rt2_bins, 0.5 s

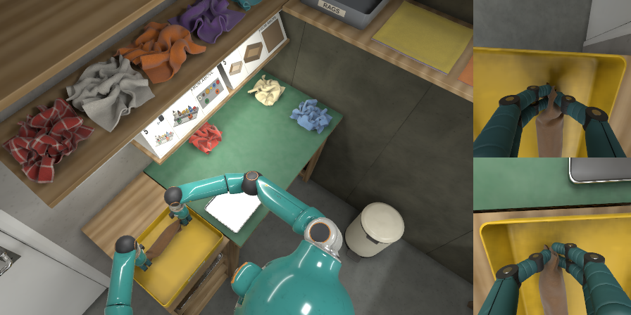R 547 -70 46, -1 0 -100, -100 0 1, 0, tips 0 -9 143, 12 7 145, -12 9 145. L 548 164 48, 0 0 -100, 100 0 0, 1, tips 0 10 144, 12 -8 145, -12 -9 146. Base. Camera 67 195 1422, 30 -41 -86, -79 -61 1

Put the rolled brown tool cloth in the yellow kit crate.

0 137 128 123 128 128 128 255 128 128 128 128 128 128 128 128 128 137 128 124 128 128 128 255 128 128 128 128 128 128 128 128 128 128 128 128
